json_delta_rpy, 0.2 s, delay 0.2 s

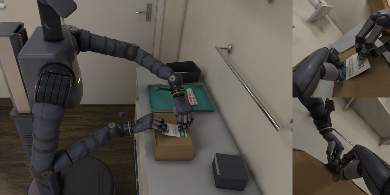R 488 -154 884, 90 -7 -42, 42 -3 91, 0, tips 15 39 124, 21 51 125, 4 51 125, -12 48 122, -28 49 109. L 568 -155 876, 4 -35 -94, -9 93 -35, 0, tips 15 -43 124, 21 -52 126, 4 -50 125, -13 -51 122, -27 -53 109. Base. Camera 258 -911 1611, 15 79 -59, 99 -14 6

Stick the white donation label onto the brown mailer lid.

{"right": {"position": {"x": -0.3, "y": 0.1, "z": 2.7}, "grip": 0.10, "thumb": {"thumb_x": 0.0, "thumb_y": -4.5, "thumb_z": 0.2}, "index": {"index_x": -0.1, "index_y": 5.0, "index_z": 0.0}, "middle": {"middle_x": 0.0, "middle_y": 4.7, "middle_z": 0.0}, "ring": {"ring_x": 0.0, "ring_y": 5.9, "ring_z": -0.1}, "little": {"little_x": 0.0, "little_y": 5.7, "little_z": -0.1}}}
